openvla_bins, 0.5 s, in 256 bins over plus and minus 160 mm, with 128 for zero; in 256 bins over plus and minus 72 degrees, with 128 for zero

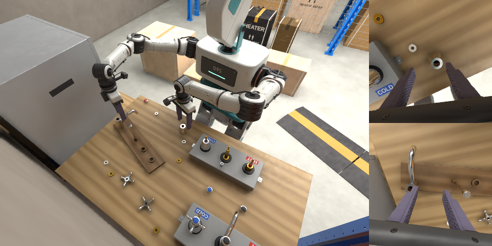R -326 -47 958, 3 63 78, 58 62 -53, 54. L 0 -3 995, 3 63 78, -61 -60 51, 68. Base. Camera 870, -3 -63 -78

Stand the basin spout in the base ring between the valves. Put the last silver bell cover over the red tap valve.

94 133 170 128 125 124 108 122 133 148 128 129 128 135 128 128 128
